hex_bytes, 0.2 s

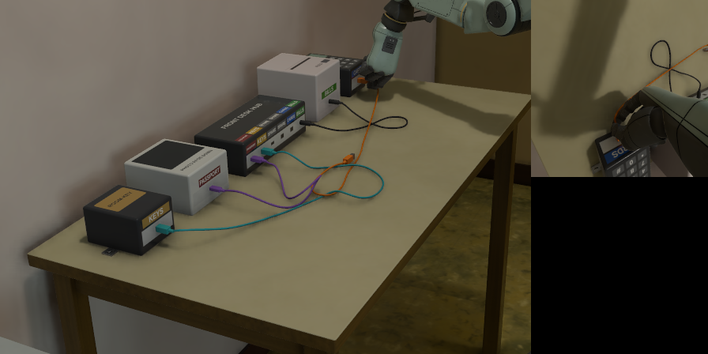R 239 755 2246, -40 64 66, -14 66 -73, 0, tips 29 62 143, 29 79 151, 7 49 77, -13 45 71. Base. Camera 805, -2 42 91, 100 5 0

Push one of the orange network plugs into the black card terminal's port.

7DA7E3823800800800FFF7F37F4800800800800800800800800800800800800800
